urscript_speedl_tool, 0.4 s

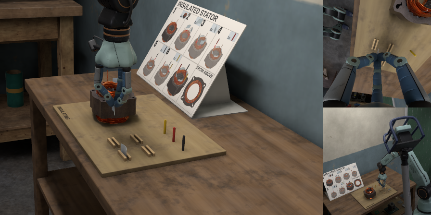R -87 427 1100, 0 100 0, 97 0 23, 0, tips 0 -8 146, 7 4 146, -6 4 146. Base. Camera 1349, 2 37 93, 100 -5 0

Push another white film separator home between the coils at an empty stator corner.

speedl(in_tool([0.031, -0.001, -0.056, 0.00, 0.00, 0.73]), a=5)
rq_move(255)
set_thumb([0.000, 0.000, 0.000])
set_index([0.000, 0.000, 0.000])
set_middle([0.000, 0.000, 0.000])
set_base([0.000, 0.000, 0.000])
